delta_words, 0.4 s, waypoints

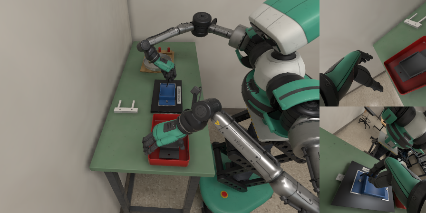R 39 604 817, 10 99 -1, 97 -10 -23, 0, tips 15 38 124, 24 53 125, 5 54 125, -10 43 56, -22 42 51. L 8 527 344, 0 100 0, 100 0 -8, 96, tips 15 10 124, 21 -102 125, 4 -104 125, -12 -104 121, -28 -102 104. Base. Camera 695, -1 71 71, 100 2 0

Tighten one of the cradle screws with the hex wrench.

R left 8 down 10 near 7 tipaway 0t502516494i498491496m500492496r500500499l500500501 L right 0t500501500i500499500m500501500r500500500l500498500 B500500500
